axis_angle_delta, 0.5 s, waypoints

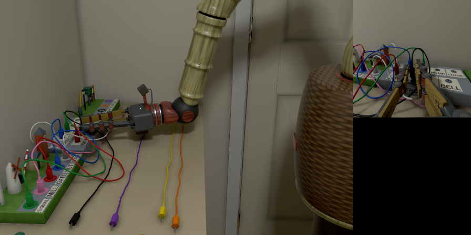R 764 69 60, 91 40 -7, 41 -91 1, 15. Base. Camera 342 902 433, 19 -91 -36, -98 -20 -1

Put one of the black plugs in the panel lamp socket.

position: -1.9 -0.7 0.9; rotation: -0.10 0.83 0.55 0.4; gripper: 2.1
base: 0.0 0.0 0.0
